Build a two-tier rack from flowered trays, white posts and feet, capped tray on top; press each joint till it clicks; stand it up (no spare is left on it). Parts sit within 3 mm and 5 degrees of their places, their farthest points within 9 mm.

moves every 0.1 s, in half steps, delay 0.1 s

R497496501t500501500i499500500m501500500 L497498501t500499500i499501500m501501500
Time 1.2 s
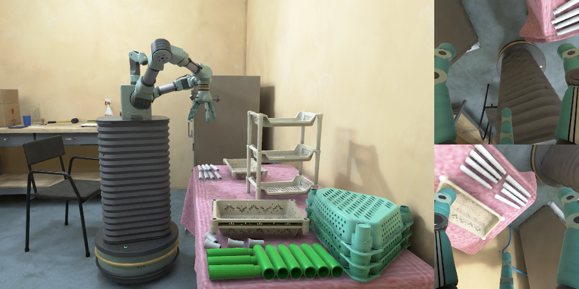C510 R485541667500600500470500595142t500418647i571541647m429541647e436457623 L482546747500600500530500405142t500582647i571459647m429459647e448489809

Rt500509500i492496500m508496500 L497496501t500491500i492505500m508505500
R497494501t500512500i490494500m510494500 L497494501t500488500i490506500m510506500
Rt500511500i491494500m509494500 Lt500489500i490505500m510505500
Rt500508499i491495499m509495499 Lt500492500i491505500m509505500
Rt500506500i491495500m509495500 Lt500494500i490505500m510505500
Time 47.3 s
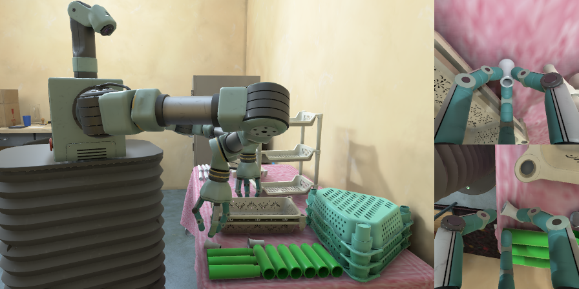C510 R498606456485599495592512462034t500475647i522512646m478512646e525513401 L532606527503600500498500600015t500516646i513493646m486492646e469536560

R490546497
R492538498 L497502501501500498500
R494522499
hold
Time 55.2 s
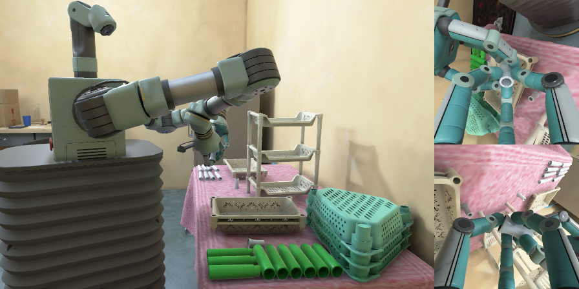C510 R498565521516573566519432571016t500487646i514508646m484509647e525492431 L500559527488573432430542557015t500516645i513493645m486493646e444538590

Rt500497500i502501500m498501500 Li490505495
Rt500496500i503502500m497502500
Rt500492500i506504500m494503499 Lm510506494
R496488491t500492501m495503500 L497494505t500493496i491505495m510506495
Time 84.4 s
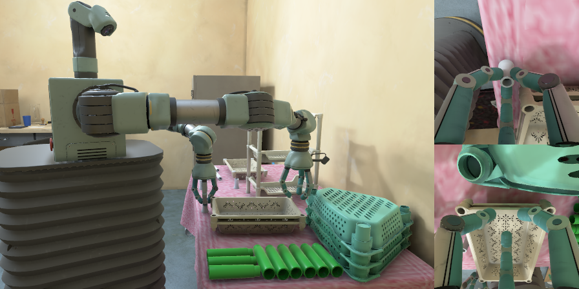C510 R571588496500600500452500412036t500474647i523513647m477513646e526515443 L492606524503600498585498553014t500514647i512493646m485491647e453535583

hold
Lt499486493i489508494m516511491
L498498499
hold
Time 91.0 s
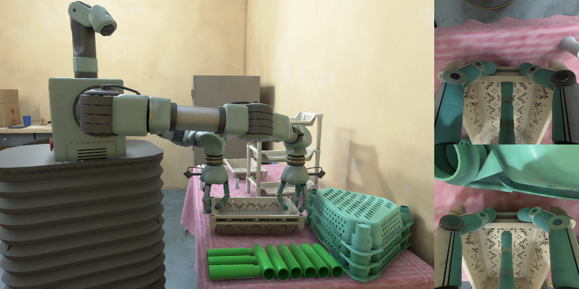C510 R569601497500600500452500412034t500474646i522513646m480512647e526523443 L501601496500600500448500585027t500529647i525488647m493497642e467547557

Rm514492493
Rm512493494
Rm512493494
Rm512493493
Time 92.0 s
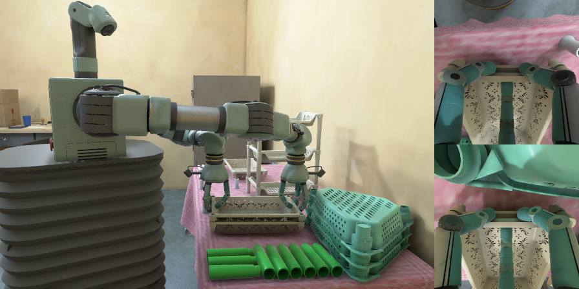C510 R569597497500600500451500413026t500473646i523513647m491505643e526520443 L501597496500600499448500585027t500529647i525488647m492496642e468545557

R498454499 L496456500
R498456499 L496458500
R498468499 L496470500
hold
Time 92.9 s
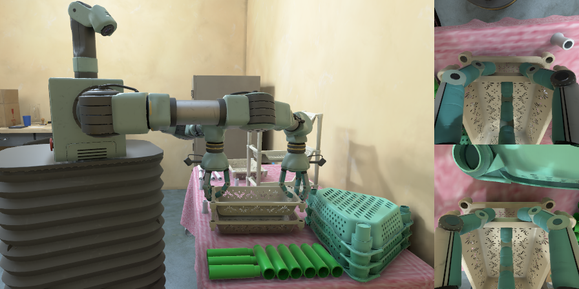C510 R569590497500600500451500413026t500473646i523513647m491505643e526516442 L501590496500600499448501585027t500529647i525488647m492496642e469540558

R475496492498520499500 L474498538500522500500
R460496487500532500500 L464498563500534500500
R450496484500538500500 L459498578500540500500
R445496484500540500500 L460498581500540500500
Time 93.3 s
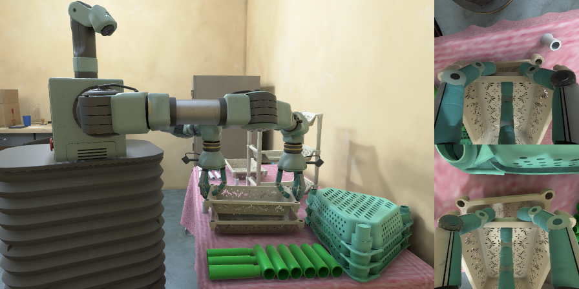C510 R564590495500600499439499421026t500473646i523513647m491505643e527515437 L497590504500600499462501592027t500529647i525488647m492496642e465539567

R444496483500540500500 L465498579500540500500
R445496486500542500500 L470496579500540500500
R445496488500542500500 L476496580500542500500
R445498493500540500500 L482496581500542500500
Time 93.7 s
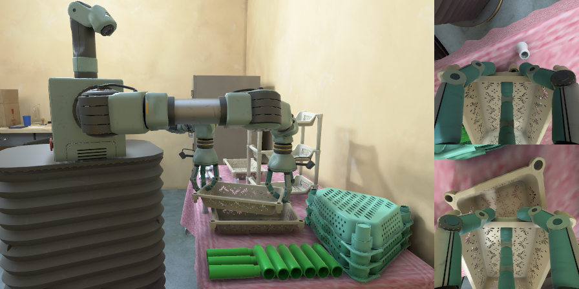C510 R555590493500600499422500438026t500473646i523513647m491505643e528514430 L492590518500600499485501599027t500529647i525488647m492496642e457536579

R446498496500540500500 L488498583502542501500
R446498500500540500500 L494498584502542501500
R446496505500540500500 L497498586500540500500
R446496509500540500500 L504498587500540500500
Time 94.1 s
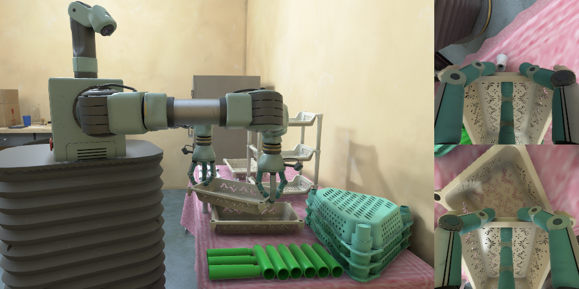C510 R545590493500600500408500461026t500473646i523513647m491505643e528514427 L491590534499600499512501599027t500529647i525488647m492496642e449531588

R446498513499540502500 L509496589500542500500
R448498519499542502500 L514496588500542500500
R449498522500540500500 L519496588500542500500
R448498523500540500500 L521498584500542500500
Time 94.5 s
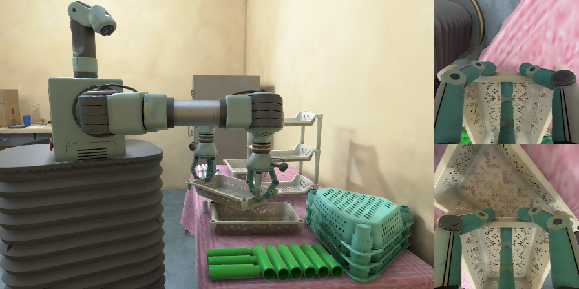C510 R536590497500600499401500485026t500473646i523512647m491505643e528516428 L494590549499600499536501593027t500529647i525488647m492496642e441527595

R445498524500540500500 L524498581501542498500
R445496526500540500500 L526498578501542498500
R444496528500540500500 L527496576501540498500
R442496531500540500500 L529496572503542499500
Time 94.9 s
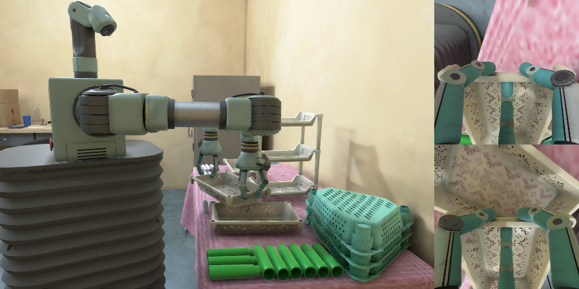C510 R528590501500600499400500506026t500473646i523512647m491505643e528518432 L498590561499600499554501584027t500529647i525488647m492496642e438523598

R439498537500540500500 L531496573502542501500
R441498542500540500500 L531496573500542500500
R439498550500540500500 L532496574500542500500
R445496557500536500500 L527496576501536498500
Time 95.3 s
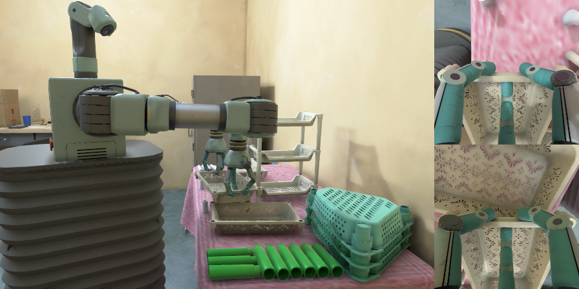C510 R518590508500600499404500529026t500473646i523512647m491504643e527520439 L503590574499600499573501568027t500529647i525488647m492496642e438521598

R457496564500526500500 L519498574501528498500
R471498566502516501500 L508498573501516498500
R485500571 L502498572
R491508563 L497506564503504499500
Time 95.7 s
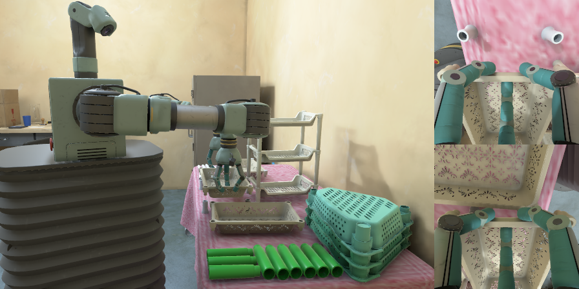C510 R513590520499600500409499541026t500473646i523512647m491504643e524522451 L506590587499600499581501559027t500529647i525488647m492496642e437520598

R495518547500500500500 L496518547
R498530526 L496530527
R499538511 L497536510
R500532500 L499532502
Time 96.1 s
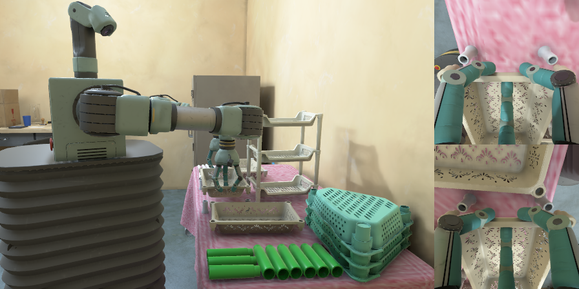C510 R512595526499600499409499541026t500473646i523512647m491504643e521525457 L506595594499600500581500558027t500529647i525488647m492496642e436522599

R499520497
hold
hold
hold
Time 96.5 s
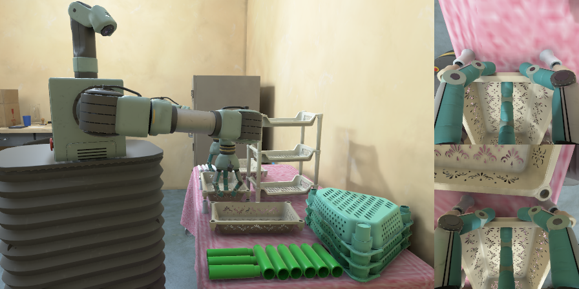C510 R512598526499600500409499541026t500473646i523512647m491504643e521527458 L506598594500600500581500558027t500529647i525488647m492496642e437524598

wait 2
R500498496 L498496495
hold
R500496496 L498496495
R500496496
hold
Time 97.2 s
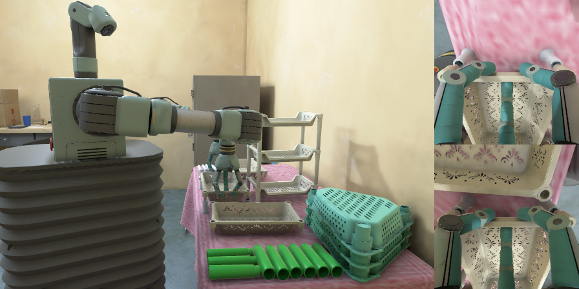C510 R513598526499600500409499541026t500473646i523512647m491504643e521527457 L506598593500600500581500559028t500529647i525488647m492497642e437524598

hold
R500500500 L501500498500502500500
R499504502 L502504501
R499508502501500498500 L502508501
R498510499 L500510500
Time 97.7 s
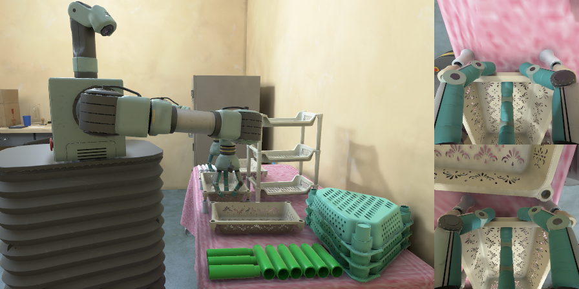C510 R513599527499600500409500542026t500473646i523512647m491504642e521527458 L506599594499600500581500558028t500529647i525488647m492497642e437524598

R499510497 L499510497
R497510496 L497508496
L497504496
L497504496
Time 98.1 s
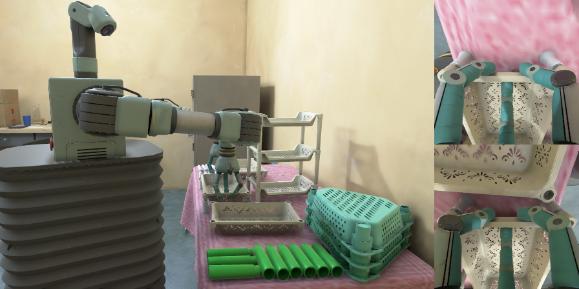C510 R513600527500600500409500542026t500472646i523512647m491504642e520528458 L506600594500600500581500558028t500530647i525488647m493497642e437525598

R499504497 L499504497500502500500
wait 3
R500504496
R500506496 L499504497
L497506496
R500508496
L497506496
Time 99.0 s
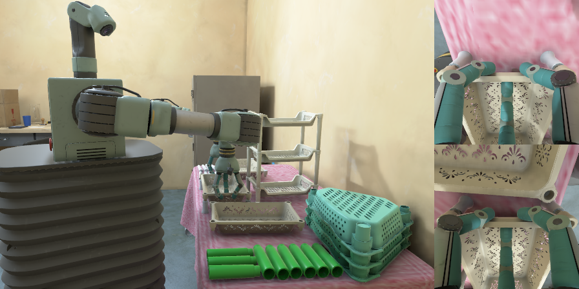C510 R513601527500600500409500542026t500472646i523512647m492504642e520529458 L506600594500600500581500558028t500530647i525488647m493497642e437526598

hold
L498506499
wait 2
R500502496 L498502499
R498498495 L497498496
hold
R498498495 L496498496
R496498494
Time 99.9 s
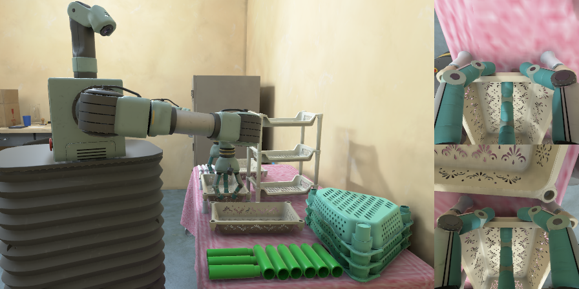C510 R513600527500600500409500542027t500472647i523512647m492504642e520529458 L506600594500600500581500558028t500530647i525488647m493497642e437525598

hold
R498498495 L499498497
R501498498 L500498500
R503498499
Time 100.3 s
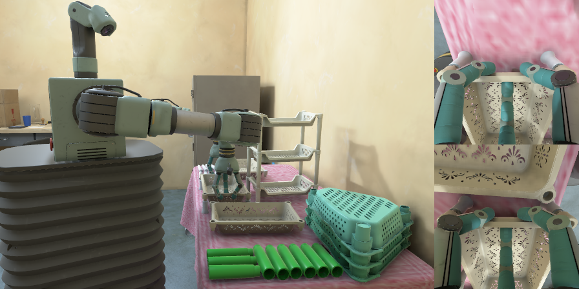C510 R512600527500600500409500542027t500472647i523513647m492504642e521529458 L506600594500600500582500558028t500530647i525488647m492497642e437525598

R502500501 L501498503
hold
L500500500
R499500497
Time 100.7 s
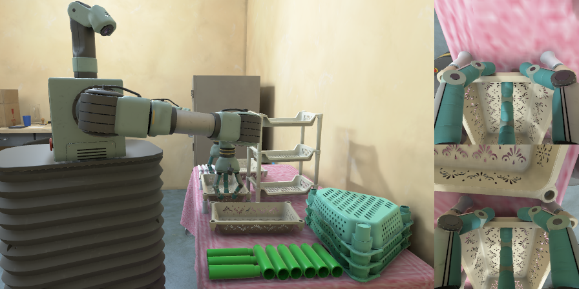C510 R513600527500600500409500542027t500472647i523513647m492504642e520529458 L506600594500600500582500558028t500530647i525488647m492497642e437525598

R498500495 L497500496
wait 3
Rt500501500i499501500m505497497 L497500496500500500500t500499500i499499500m506503497
Rt500499500i500499500m501500500 Lt500501500i499500500m501500500
Rt500498500i501501500m499501500 Lt500502500i501499500m499499500
Rt500497500i503502500m498501500 Lt500503500i503498500m498498500
Rt500496500i504503500m497502500 Lt500504500i504497500m497498500
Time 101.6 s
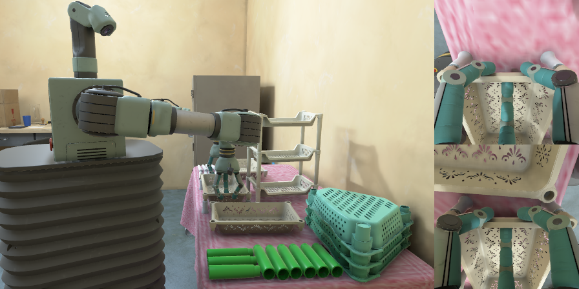C510 R513601527500600500409500542030t500470647i524513647m490505642e520529458 L506601594500600500581500558031t500532647i526487647m491496642e437526598

Rt500492500i507504500m488508502 Lt500507500i507495500m487492502
Rt500494500i505503500m480512504 Lt500506499i503497500m479487503
Rt500499500i503502500m483511504 Lt500501499m483489503
Rm490506502 Lt500497499m490493502
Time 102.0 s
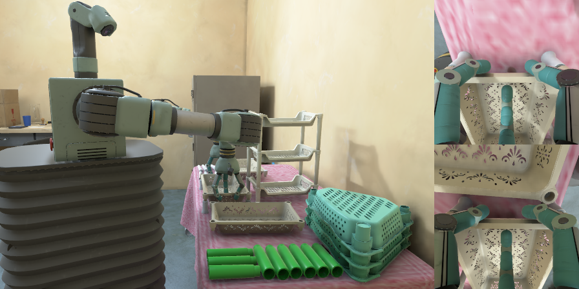C510 R513601527500600500409500541052t500464647i530517647m472516646e520529458 L506601594500600500582500558053t500537647i531483647m473485645e437526598

Li499499500
L498496499t500498500m498499501
R500498496
L499496502
R499498493 L499496502
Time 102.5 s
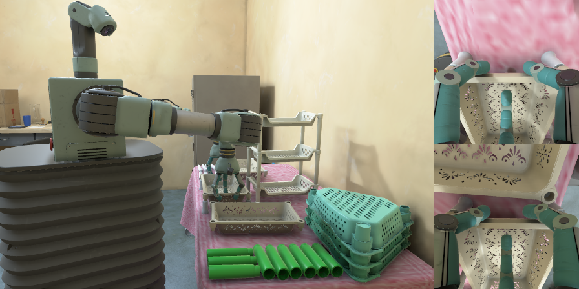C510 R513601527500600500409500541053t500465647i530517647m471517646e521529458 L506601594500600500582500558053t500535646i530483647m471483646e437526598

R497496492 L498496504
R498496490 L498496504
R500490491 L498490504
R501480494 L497480501
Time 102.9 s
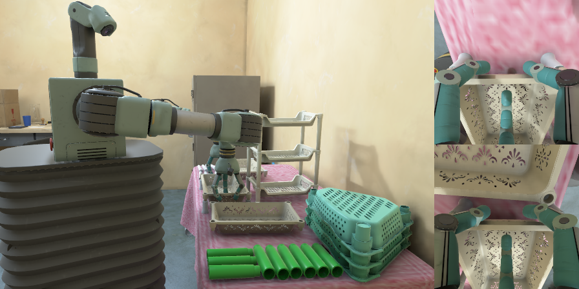C510 R513601525500600500409500541053t500465647i530517647m471517646e521529457 L506601595500600500582500558053t500535646i530483647m470483646e437525598

R500466496 L498464499
R497450496 L496450498
R497452496 L497450496
R499466497 L497466496
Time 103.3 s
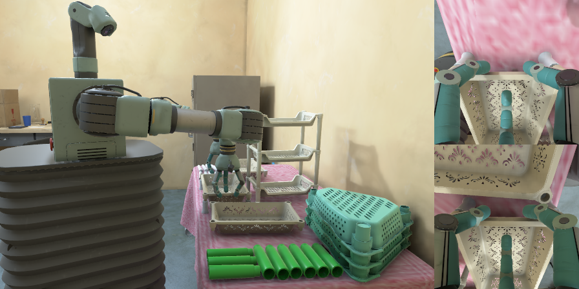C510 R513595525500600500409500541053t500465647i530517647m471517646e522524456 L506595595500600500582500558053t500535646i530483647m470483646e436522599

R499484497
hold
hold
hold
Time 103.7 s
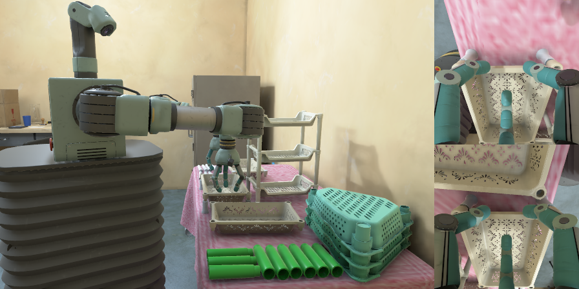C510 R513592525500600500409500541053t500465647i530517647m471517646e522523456 L506592595500600500582500558053t500535646i530483647m470483646e436521599

R512498499500498500500t500505500i495498500m503499501 L512496499498504499500t500496500i496503499m503502500
R522498500501494498500m503498501 L524496501499508497500t500495500i495503499m504502500
R532498503504492497500t500505500i495498500m504498501 L533496501497512496500i495503500m504502500
R537498503504490497500t500505500i495497500m505497500 L536496500499514497500t500495500i496502500m504502500
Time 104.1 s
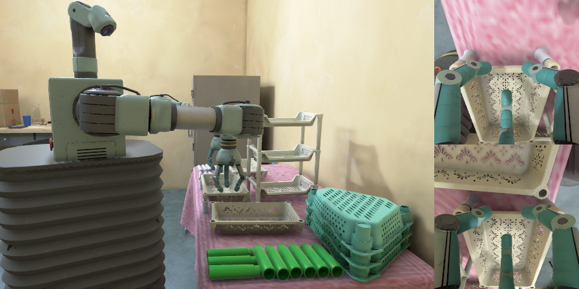C510 R516592526501600500408500539045t500470647i526515647m473515647e522523456 L509592596501600499584500555045t500530646i526485646m473485646e439521597

R537498503504492497500t500505500i495497500m505497500 L536496500496514498500t500495500i496502500m504502500
R537496503504490497500t500505500i495497500m505497500 L535496502497514496500i496503500m504502500
R535496502504492497500t500505500i495497500m505497500 L535496502497514496500t500495500i496503500m504502500
R535496502504490497500t500505500i495497500m505497500 L535496502499514497500t500496500i496502500m504502500
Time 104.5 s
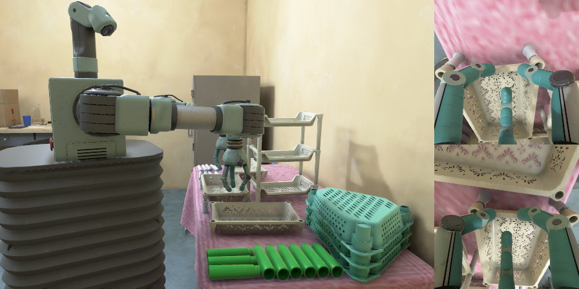C510 R522592527502600502406501534032t500476647i521512647m479512647e522522455 L516592596502600497588500548034t500525646i522488647m478487646e444521593

R535498502502492496500t500505500i495497500m505497500 L536496500499514497500t500496500i496502500m504503500
R537498503502490496500t500505500i495497500m505497500 L536496500499514497500t500495500i496502500m504503500
R534498504504490497500t500505500i495497500m505497500 L533496501497514496500i496502500m504503500
R530498502504492497500t500505500i495497500m505497500 L530496502497512496500t500495500i496502500m504502500
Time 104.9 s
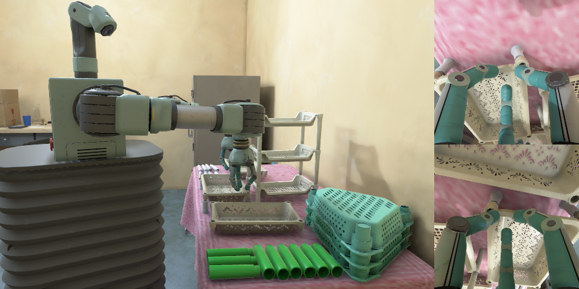C510 R528592527503600503404502530021t500482647i516509647m484509647e522522456 L521592597503600496591499541025t500520646i518490647m482490647e451522588

R524502501504494497500t500505500i495497500m505497500 L524500501499510497500t500495500i496503500m504502500
R518504500t500505500i495497500m506497500 L519502498499508497500i496503500m504502500
R512508499501496498500t500505500i494497500m506497500 L510506498t500495500i495503500m504502500
R504510500t500505500i494497499m506497499 L505508498t500495500i495502500m504502500
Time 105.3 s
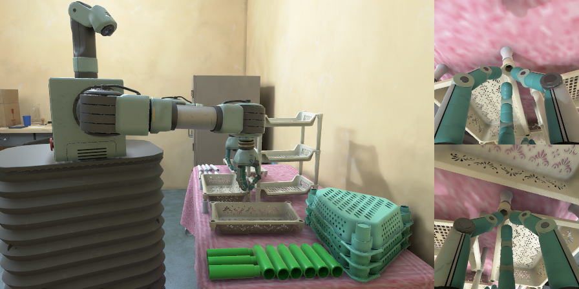C510 R533593528504600505404503526008t500488647i510506647m490506647e522523456 L526593597504600494594498535015t500515646i513493647m486492647e456523583

R501512498t500505500i494497499m506496499 L499510497t500495500i495502500m504503500
R498512499t500505500 L497512496t500495500i495503500m505503500
R499512497t500504498i495497497m505497497 L495516497t500495500i495503500m505503500
R498512499t500505497i493496496m507496496 L496520496t500495500i495503500m505503500
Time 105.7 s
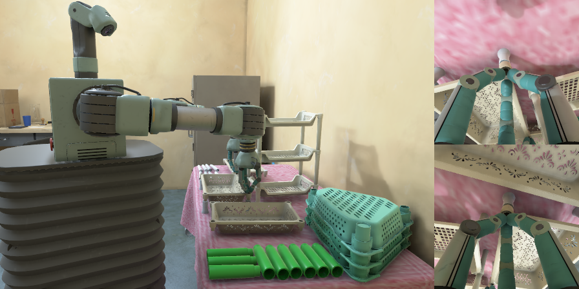C510 R533595528504600505403503525000t500492648i506504648m493504648e522524456 L527595598504600494594498535003t500509647i508495647m491495647e457525581

R499516497 L496522496t500496500m505503500
R499522497t500505498 L498526495t500496498i495504497m506503497
R501528498 L498534495t500494497i494504497m507503496
R501534498 L497538496t500485491i482510488m518509488
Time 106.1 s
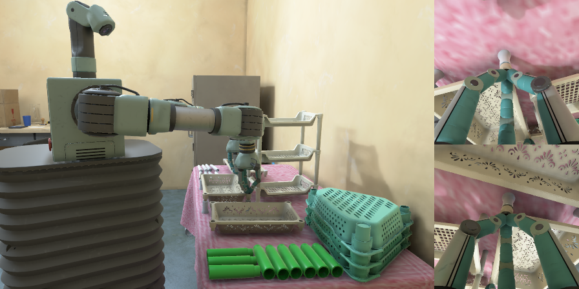C510 R533596528505600506403503525000t500492647i506503647m493503647e521525456 L527597598505600494594497535000t500507648i506497647m493497647e458526580

R501538498t500507496i491495495m510495495 L497538496t500476485i472516478m527516478
R499540497 L495538497t500472481i468518471m532518472
R497540496i491496496 Lt500474482
R499538497t500508496i490496496
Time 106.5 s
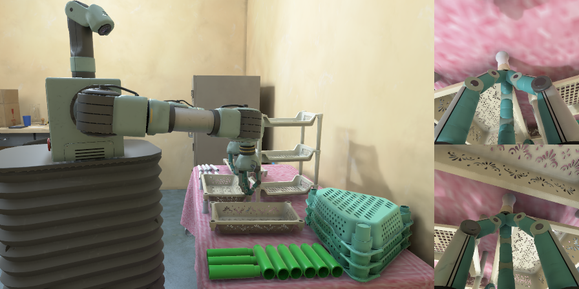C510 R533598528505600507403503525000t500491647i506501646m493501646e521526457 L528598598506600495594496535000t500505646i504496646m494497646e459527578

R501526498t500509496i489496495m511496495 L493522496
R502510496t500510495m512496494 L491508496
R499498497t500511495i487495494m513495493 L492494498
R499488497t500508497i491496496m510497496 L490484497
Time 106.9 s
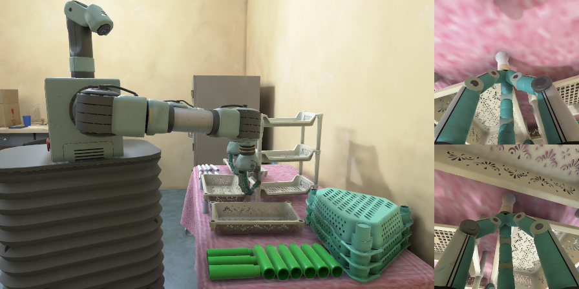C510 R533597528504600506403503525000t500492647i506502646m494502646e521526457 L528598597505600495594497535000t500505646i504496646m494497646e458527579

R496486498m509496496 L491482496
R495486497 L491482496
Rt500508496i490494494m510495494 Lm531518472
Rt500509495i489494493m511494493
